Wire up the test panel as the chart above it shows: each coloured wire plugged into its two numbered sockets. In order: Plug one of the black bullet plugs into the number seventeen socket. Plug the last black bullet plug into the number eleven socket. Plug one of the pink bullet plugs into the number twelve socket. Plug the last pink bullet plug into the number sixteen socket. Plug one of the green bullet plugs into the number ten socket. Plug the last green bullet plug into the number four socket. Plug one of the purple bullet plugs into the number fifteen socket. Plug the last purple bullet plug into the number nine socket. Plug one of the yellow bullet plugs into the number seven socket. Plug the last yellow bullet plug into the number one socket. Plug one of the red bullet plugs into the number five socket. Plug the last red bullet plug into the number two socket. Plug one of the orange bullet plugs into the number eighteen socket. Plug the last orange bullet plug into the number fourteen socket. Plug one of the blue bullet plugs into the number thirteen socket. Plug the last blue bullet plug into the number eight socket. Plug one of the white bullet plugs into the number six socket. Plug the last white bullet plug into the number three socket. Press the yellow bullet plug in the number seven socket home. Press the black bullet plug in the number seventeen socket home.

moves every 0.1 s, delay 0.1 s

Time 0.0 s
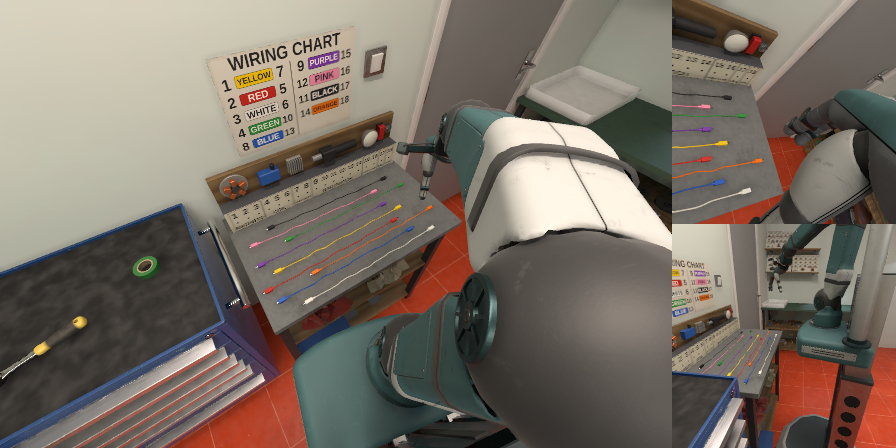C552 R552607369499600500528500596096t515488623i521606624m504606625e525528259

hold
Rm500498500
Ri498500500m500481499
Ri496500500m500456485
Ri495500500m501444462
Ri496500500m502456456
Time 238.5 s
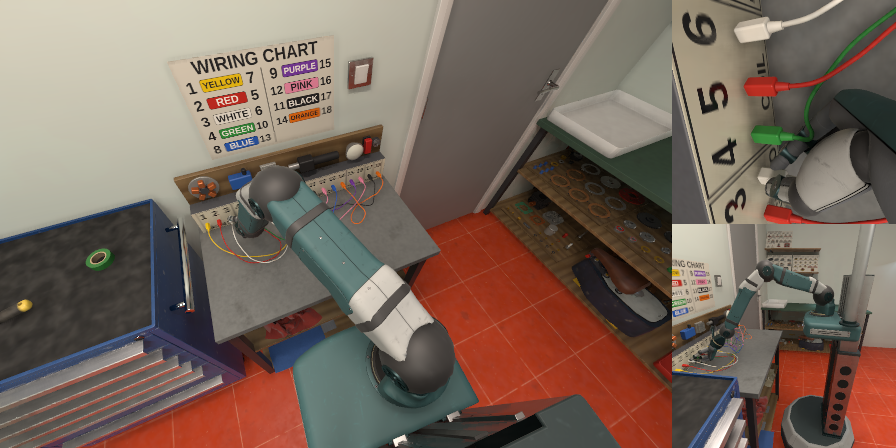C552 R405691404417519553529595512000t512539623i517559626m507545564e474583333

R508494491501499500500t503488502i498508500m499499509
R515489481t502488502i498507500
R521480470500499500500t501494501i499506500
R524473465501497498500t500499500i500501500m500500502
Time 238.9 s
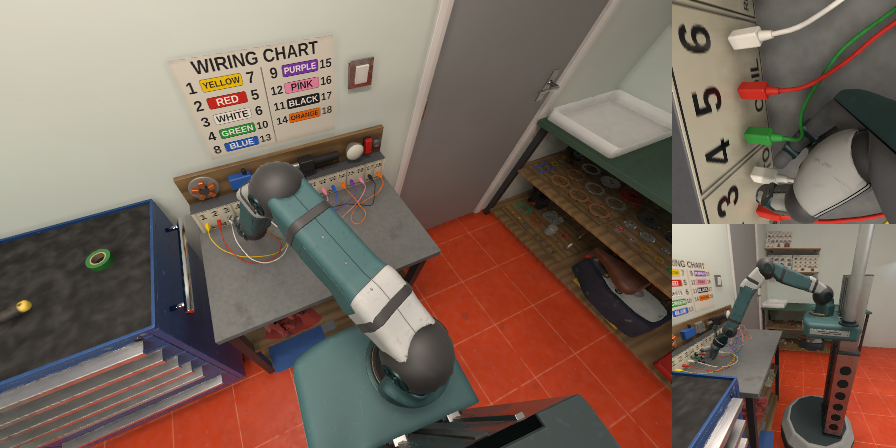C552 R409688398417519552529595513013t515527625i515567625m506543573e476575330

R527470471506488489500
R530471481511479480500i500498500
R530475491513473475500
R528479496513471474500
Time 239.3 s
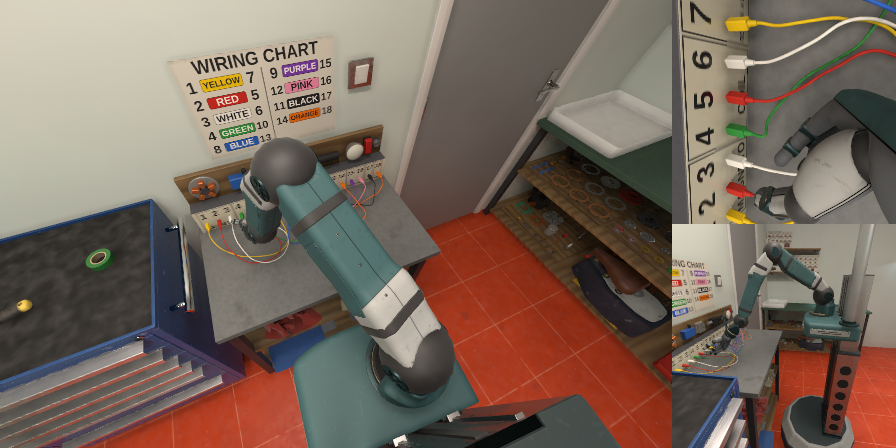C552 R420677387412530537542586529013t515527624i515567625m506543574e484559324

R526481498512469473500
R527482500511468474500
R528483500510468475500
R530483500508468476500
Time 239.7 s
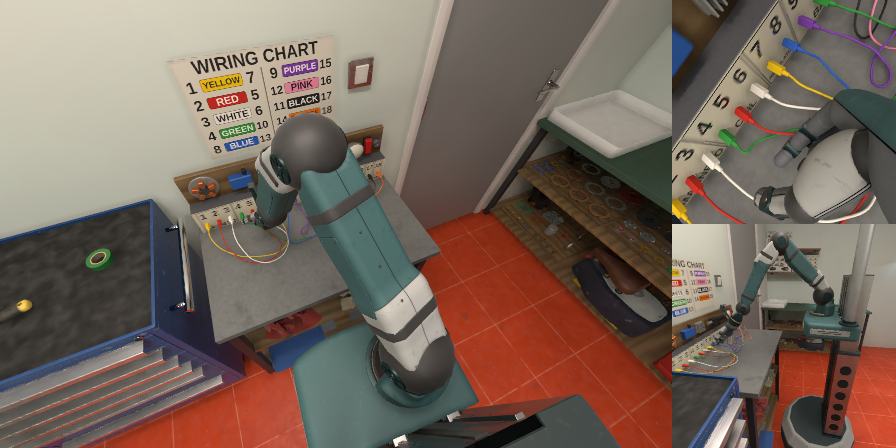C552 R430671385417555510550563559013t515527624i515567625m506543574e492552322

R536483499506468476500
R542484498505469478500
R543489497503478484500
R539494496502488490500
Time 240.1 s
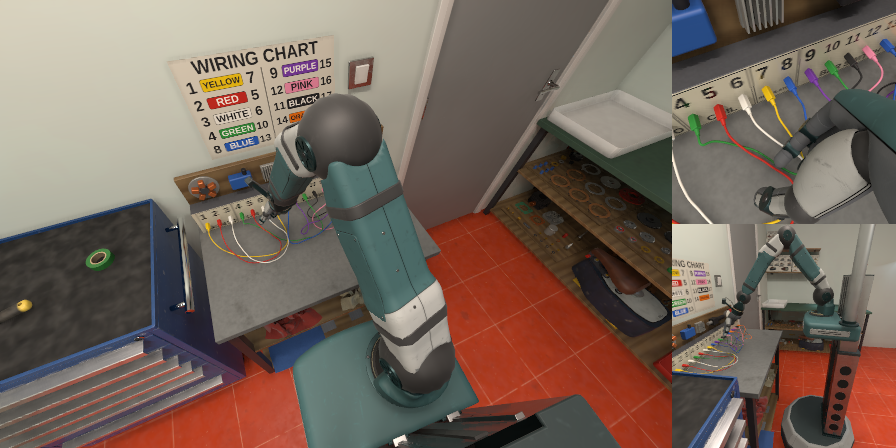C552 R446665384442580484534541584013t515527624i515566625m506543574e501544319

R525497497
hold
hold
R500501501
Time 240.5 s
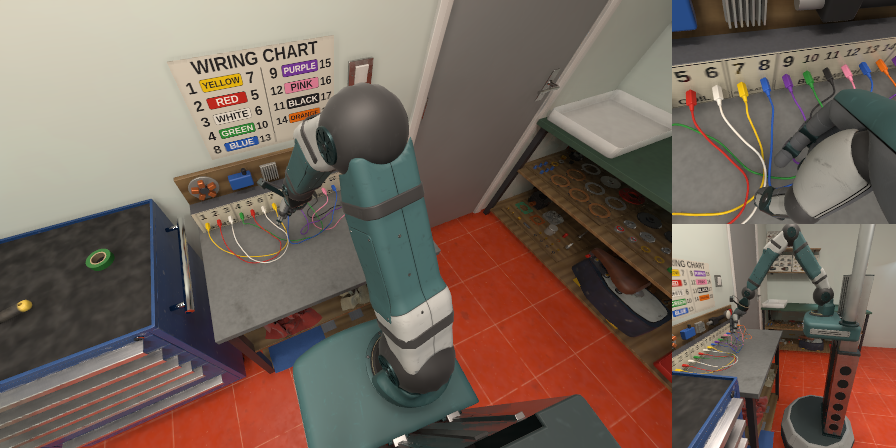C552 R457663382451585480529537588013t515527624i515566625m506543574e506541317

hold
hold
R501502500499505503500t500503499i500498499
R501504501499512506500t501513497i502488497m500500498
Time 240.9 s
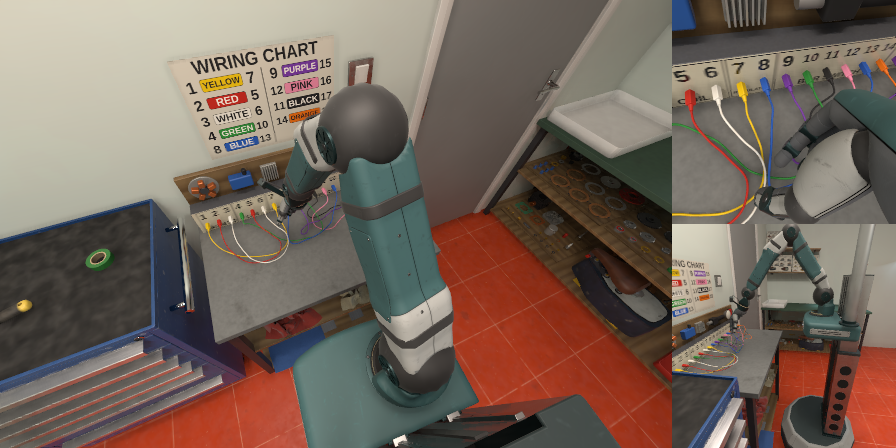C552 R457663382451585480529537588013t515527624i515566625m506543574e506541317

R500507507499520511500t500505499i500497499m500501500
R497510515498527515500t501513496i502488496m500500498
R495512520497531518500t499495502i499504502m500500501
R495513521497533520500t500504499i500496499m500500499
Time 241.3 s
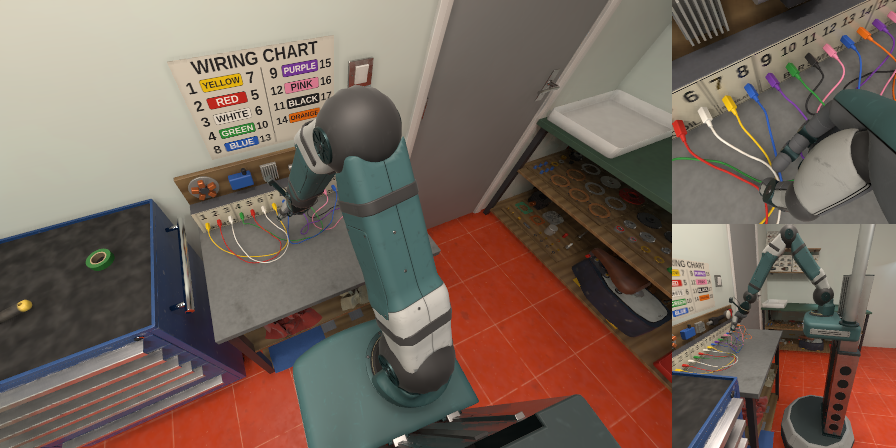C552 R455667388431572500551548571000t516538622i517557622m506543573e504545321

R494513522497533522500t501511496i501490497m500500497
R494514523496532523500t500495501i499504501m500500501
R493516524495532523500
R492519525495531524500m500500502
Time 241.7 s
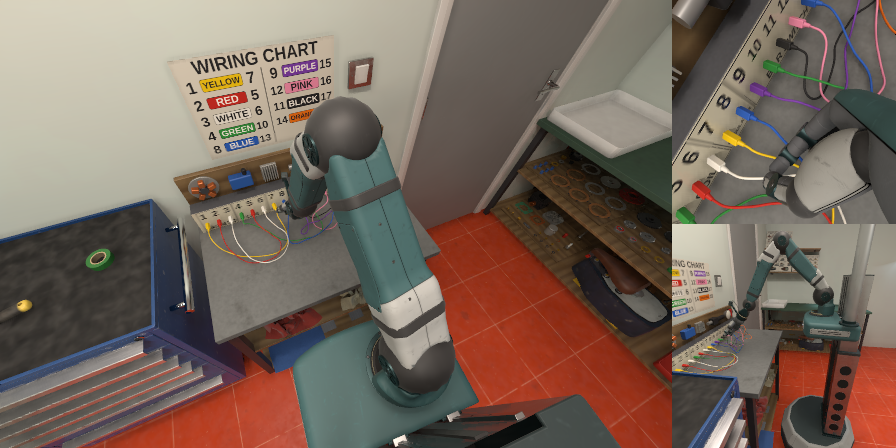C552 R452671397419552529559567545000t516539622i516556623m506543572e501550326

R490527526495529524500m500500501
R489534527495525522500
R488538523497515514500
R489537518
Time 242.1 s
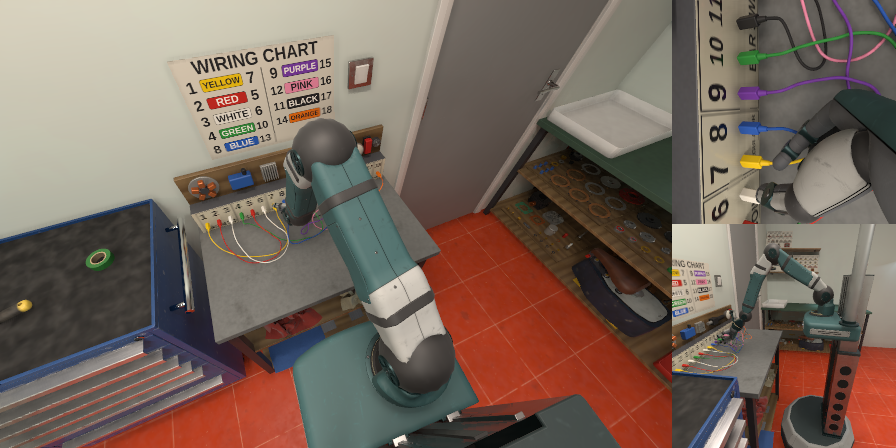C552 R448682409423529557546587519008t515530624i515563625m506543574e494563335

R491528513
R492517510
R495508505
Ri500501501
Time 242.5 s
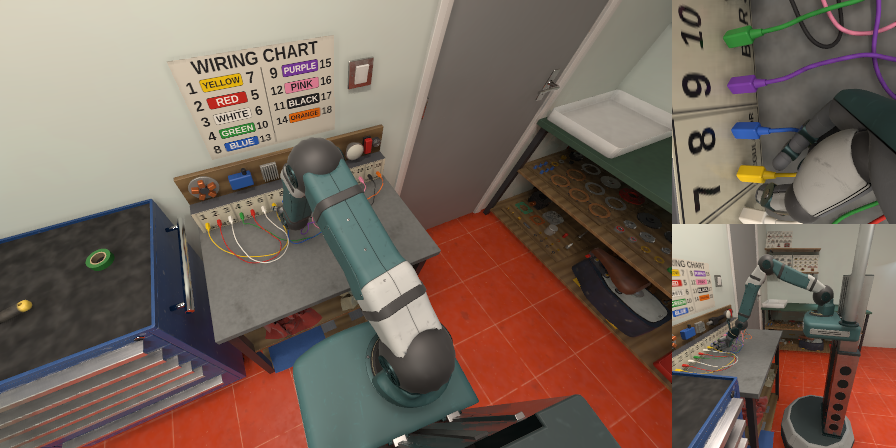C552 R444693415423527558545587518008t515530624i515563625m506543574e490576342

hold
hold
Rt500504500i501494500
hold
Rt500504500i501493499
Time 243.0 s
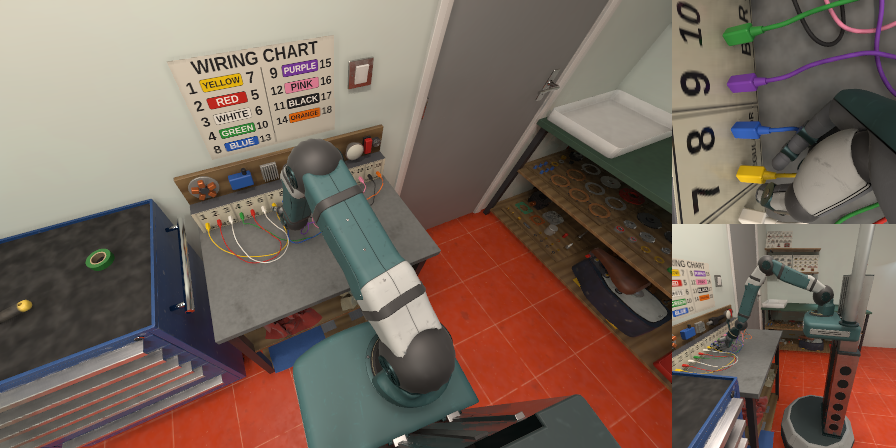C552 R444693415423527558545587518004t515533624i516560626m506543574e490576342

Rt499504500i500493500
Rt499504500
Rt500504500i501494500
Rt500504500
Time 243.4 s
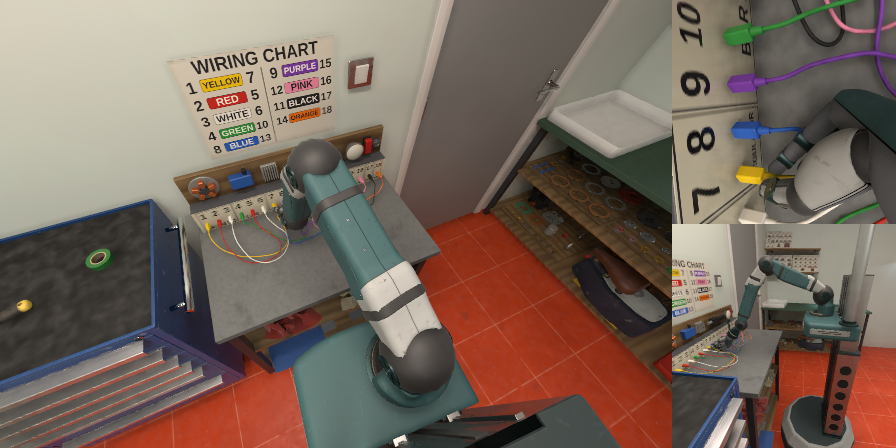C552 R444693415423527558545587518000t515536624i516555626m506543574e490576342

Ri501493498
Rt501509497i502488496m500500498
R500500501500500500500t502514495i503483494m500500497
Rt502515495i503483494m500500497
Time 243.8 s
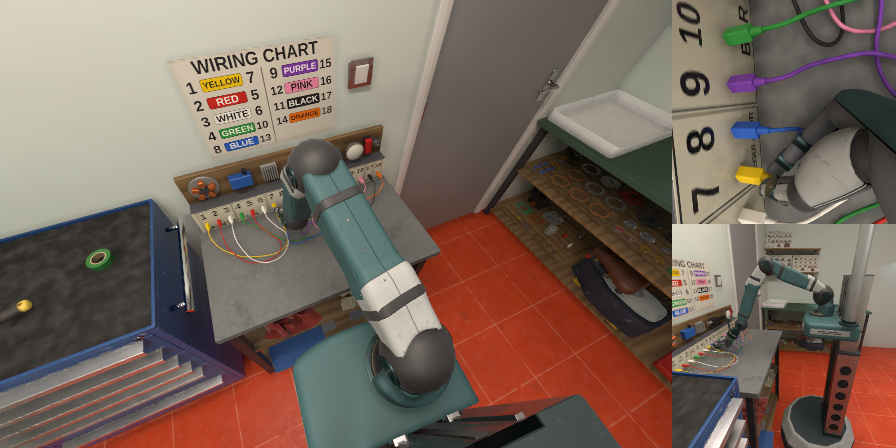C552 R444693414423528558545587518000t515537625i517553626m506543573e490576342

Rm500500497
R499499501m500500497
R499499501m500500497
Rm500500497
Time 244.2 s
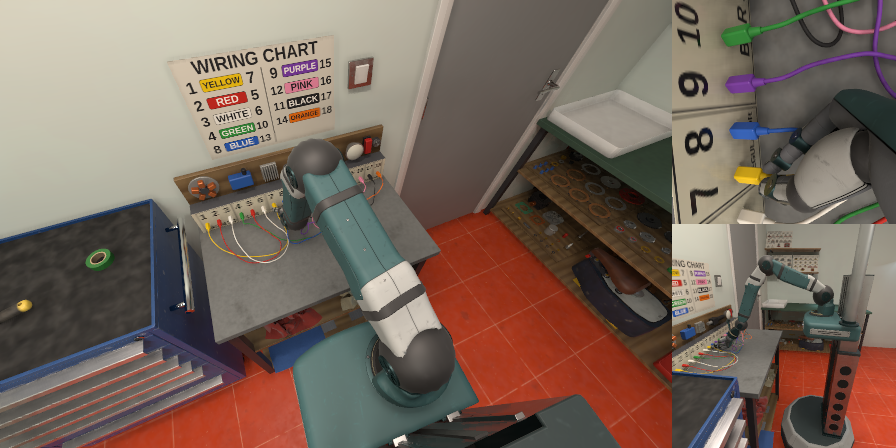C552 R444693414423528558545587518000t516537625i521552626m506543570e490576342

R499499503
R498498505m500500497
R497497507
R496496509m500500497
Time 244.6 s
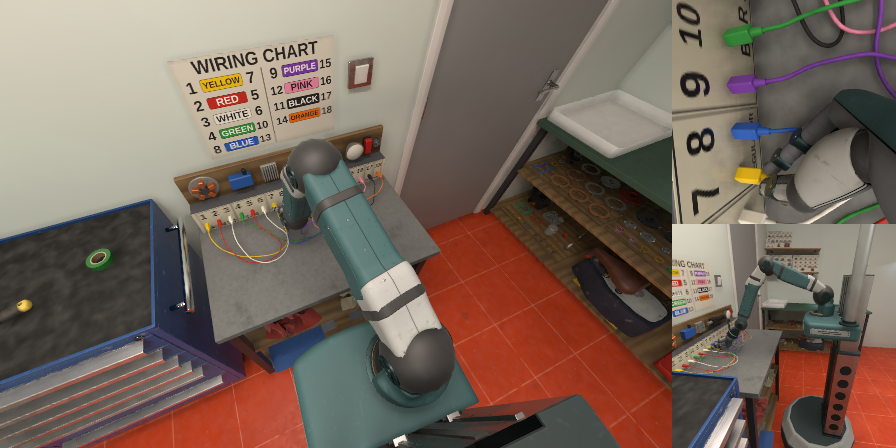C552 R444693415423528558545587518000t515537625i521552626m506543566e490576342

R495496511
R495496512
Rt503515495m500501498
hold
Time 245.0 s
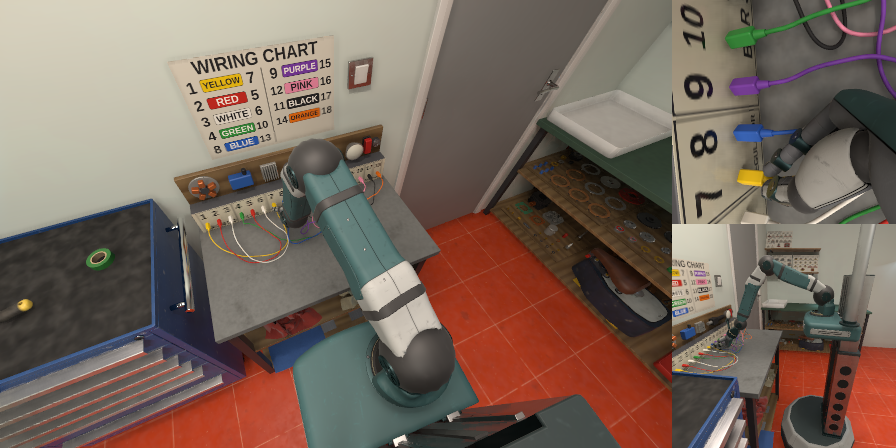C552 R444693416424529558546587517000t513537625i520551626m506543564e490576343

hold
R496498506t504513496i499486495m500501501
R499500502t503506498i498495498m500499505
R500501500t503497500i497507500m500499506
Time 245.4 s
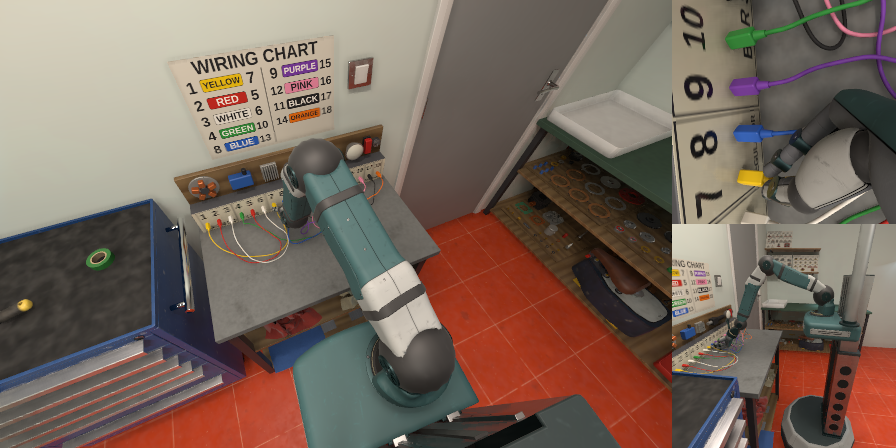C552 R444693416423528558545587518000t512536625i519550625m506545564e490576342

R502500498t503495500i497514501m500498508
R509493491500501500500t504495500i498515500m500500507
R517484484t502496499i496514498m500500506
R521468481500501500500t500498500i498506499m500500502
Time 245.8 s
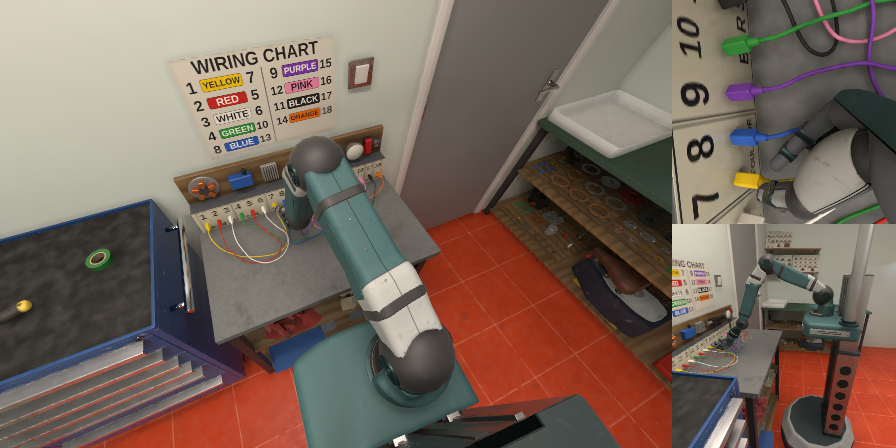C552 R447691413424528558545587518007t515531625i517563626m506543572e491574341

R524458484501501499500i499500500m500500501
R537463499503501496500i500497501
R551477515505500492500t500501500
R559488525506500490500
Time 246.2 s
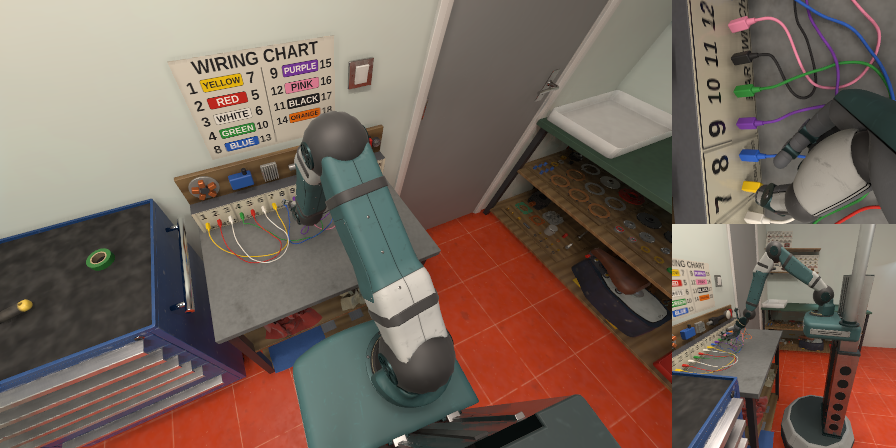C552 R463676411426530561551584521009t515530625i515564626m506543574e502558336

R561492527505501489500
R562495527505501489500
R563497529505501488500
R563498530504500488500
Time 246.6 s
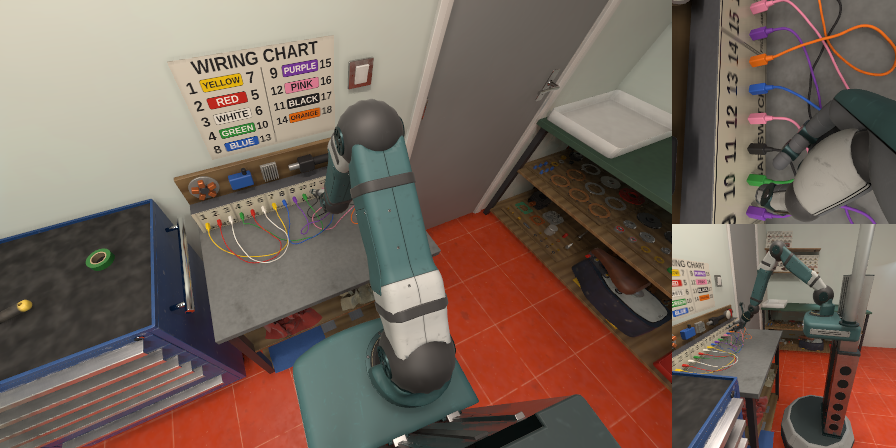C552 R488674422432537563563573526008t515530625i515564626m506543574e514557339

R563499529504500488500
R563500528503500488500
R563501529502500488500
R563501530502500488500
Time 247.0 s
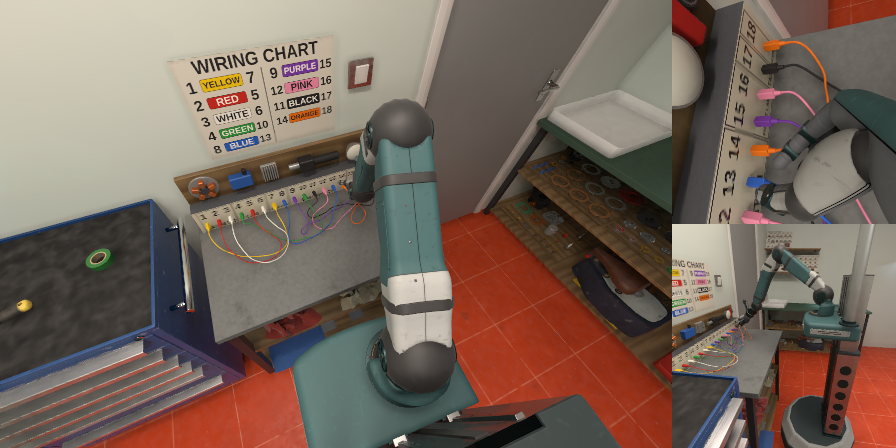C552 R510674432438544564573561529008t515530625i515564626m506543574e523559342

R563504530502499488500
R560510532501498487500
R554518532501498488500
R533530527501498493500
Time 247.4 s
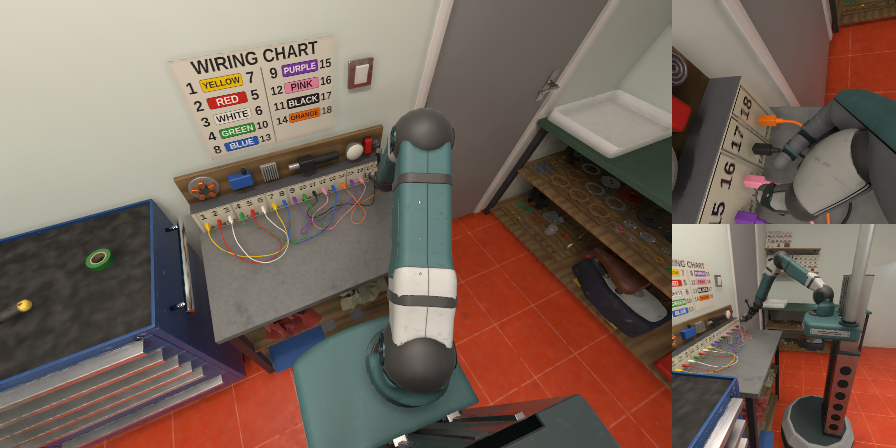C552 R535677445445554564582547532008t515530625i515564626m506543574e534565347

R510538521500498497500
R497534515
R494523511501499500500
R496511506
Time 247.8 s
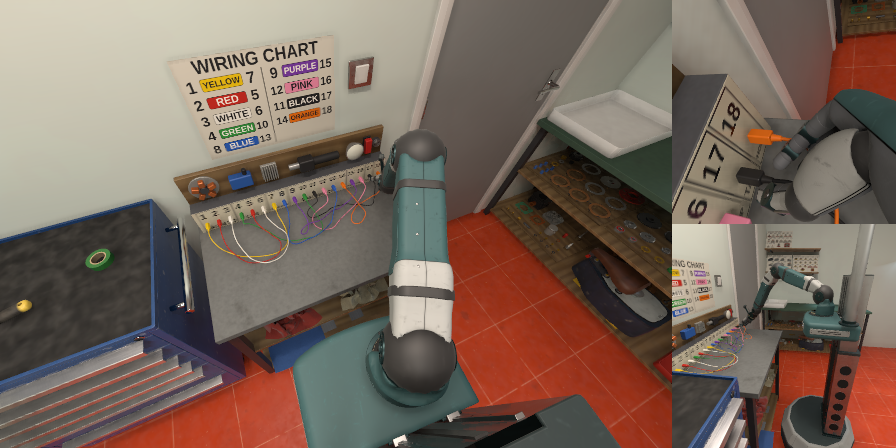C552 R539690453446556562584543534008t515530625i515564626m506543574e538580354

hold
R500501500500500500500
hold
Rt500505500i501495500
hold
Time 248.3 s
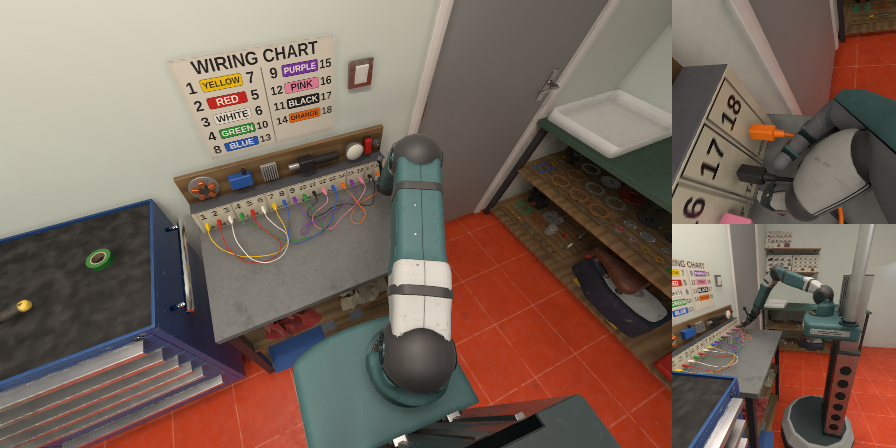C552 R538692454445556562583543535007t515531625i515563626m506543574e537583355

Rt500505500i501495500
Rt500505500i501494500
Rt500505500i500495500
Rt500500499i500494500
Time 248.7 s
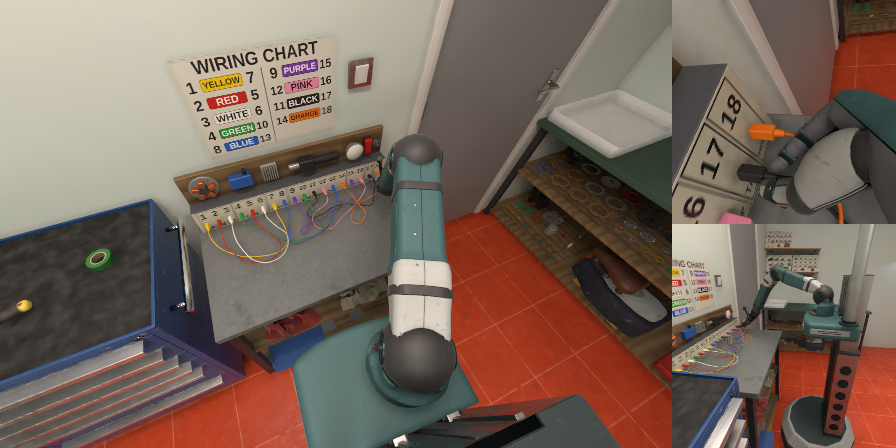C552 R538692454445556562583543535000t515536625i516557626m506543574e537583356

R500499500t500501500
R499499502t500507498i501494498
R497498504t501512497i502490496m500500497
R496498505500499500500t502516495i503486494
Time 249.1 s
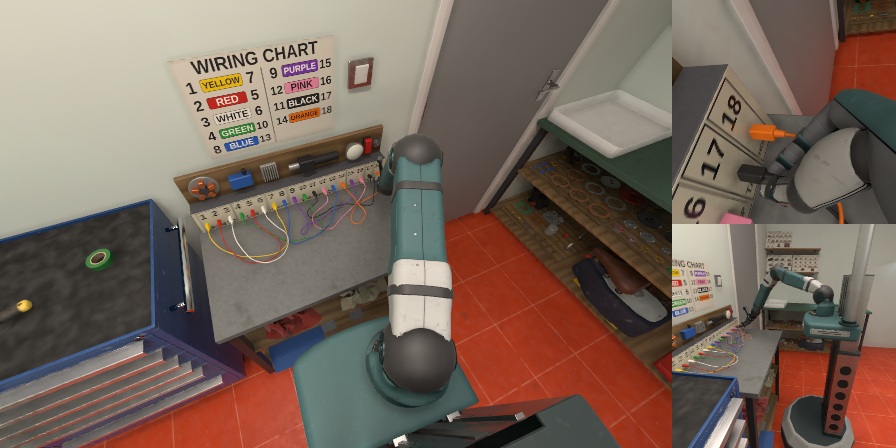C552 R538692455445556562583543535000t514538625i516555626m506543574e537583356

R496497507t502515495m500500497
R495497509m500500497
R495497510m500500497
R495497510m500500497
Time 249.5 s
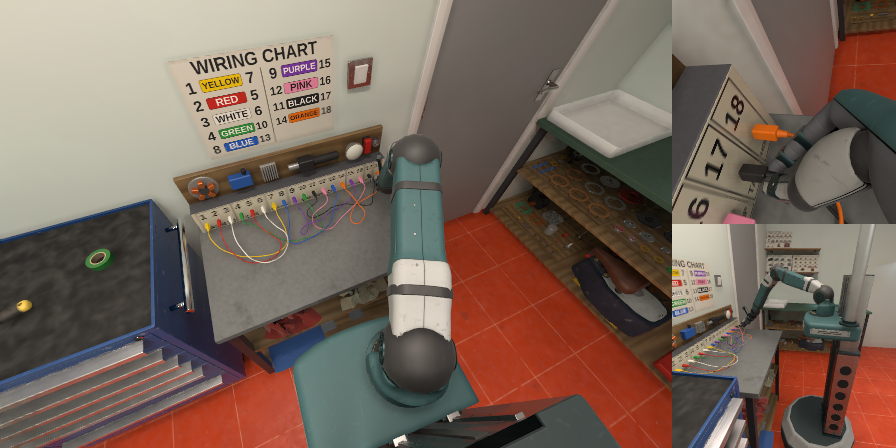C552 R537692455445557561583543534000t514539624i517555626m506543570e537583356

R494497510t502510497i501489496m500500497
Rt502507498i500491497m500500497
R494497509
Ri501491497m500501500
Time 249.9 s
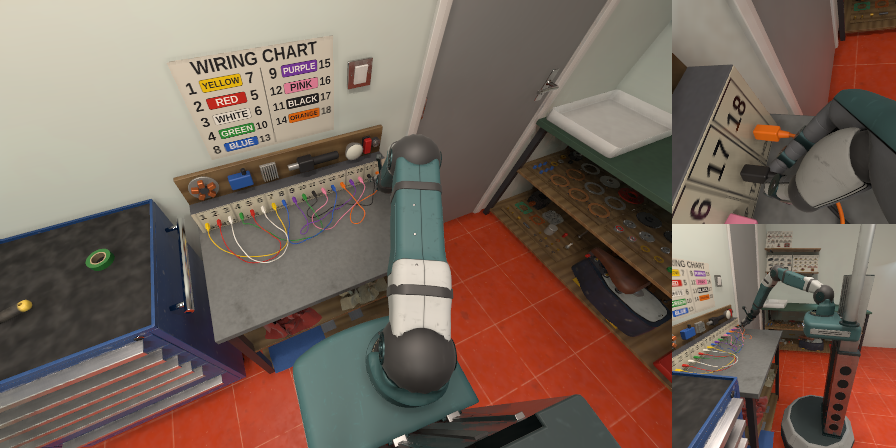C552 R537692456445557561583543534000t512539624i516556626m506543566e537584356

R497499505t503503499i501495498m500500502
R500500501t503495500i500503499m500500505
R501502499501501500500t504489500i499508499
R502500497t504489500i500509499m500501504
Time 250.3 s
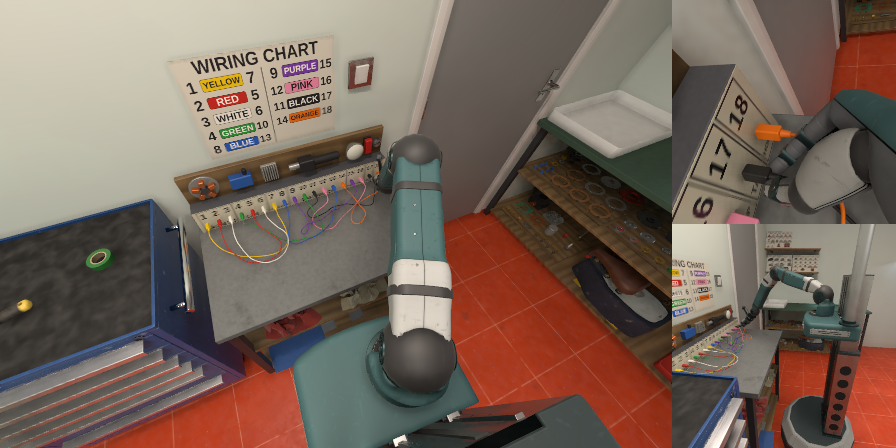C552 R538692455445556562583543535000t512536624i516558626m506543569e537583356

R506492491500501500500t502490500i499508500m500500503
R512482485500502500500t501496500i500504500m500500503
R516471476500503500500t500499500
R514466468500503500500t500501500
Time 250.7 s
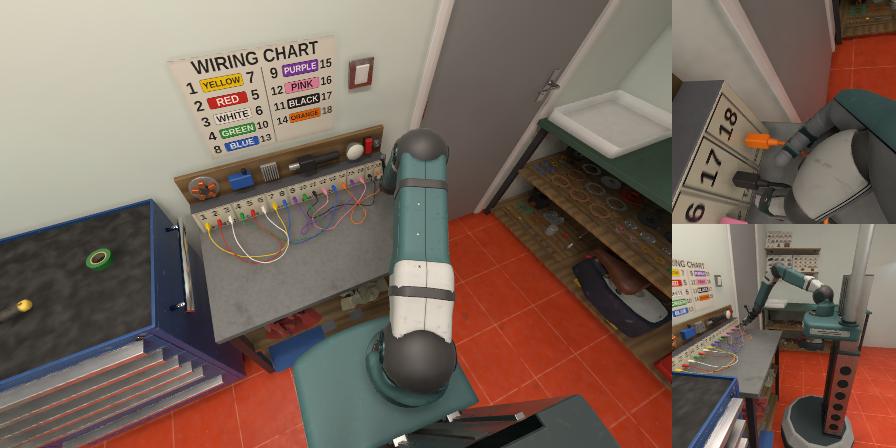C552 R542685449447556564584543532014t515526624i515567625m507544574e539575352

R497466461501499498500
R476471458501493496500i500499500
R461477458501490495500
R456481460502488495500
